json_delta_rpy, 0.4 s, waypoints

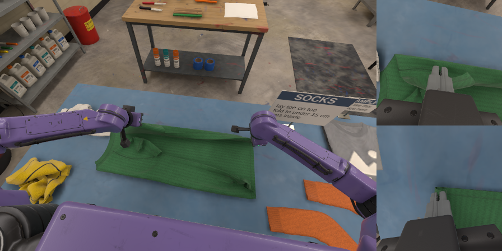R 506 -228 898, 30 -19 -94, -95 -18 -26, 4. L 486 278 977, 59 0 -80, 0 -100 -1, 4. Base. Head 9 57. Camera 119 10 1543, 54 8 -84, 15 -99 0

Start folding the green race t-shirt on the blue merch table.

{"right": {"position": {"x": -12.0, "y": -0.1, "z": -8.7}, "rotation": {"roll": 2.1, "pitch": -2.2, "yaw": 1.8}, "grip": 0.00}, "left": {"position": {"x": -37.0, "y": 0.6, "z": -28.7}, "rotation": {"roll": 0.0, "pitch": 0.1, "yaw": 0.1}, "grip": 0.06}, "base": {"forward": 0.1, "left": 0.0, "turn_left": 0.0}, "head": {"pan": -0.1, "tilt": 0.0}}
